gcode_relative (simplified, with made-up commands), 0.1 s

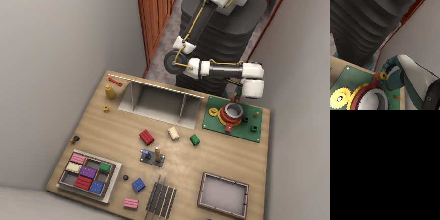R 241 -263 108, -2 -6 -100, -15 99 -6, 19, tips 15 29 124, 25 63 125, 6 63 124, -10 43 56, -22 42 51. Base. Camera 229 -874 953, -25 36 -90, 83 56 -1

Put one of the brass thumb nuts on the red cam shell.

G91 G1 X-0.4 Y0.6 Z-2.1 A-0.6 B0.2 C0.0 S4.6
